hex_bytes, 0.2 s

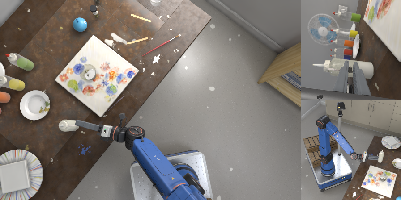R -331 1069 14, -96 13 25, 13 99 -2, 12. Camera 1148, 0 99 11, 100 0 0

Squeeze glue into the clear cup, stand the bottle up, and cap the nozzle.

7FA74B7D5812846644F1B
